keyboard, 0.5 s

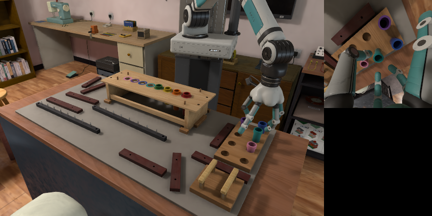R 348 460 694, 0 100 0, 82 0 -57, 56, tips 0 -36 147, 113 -37 129, 21 29 147, -21 29 147, -109 -35 132. Base. Camera 571, 0 50 87, 100 0 0

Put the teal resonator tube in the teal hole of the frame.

> f28 e1 x31 thumb 0 10 -2 index 0 1 1 middle -6 -8 -2 ring 5 -7 -2 little 1 0 1
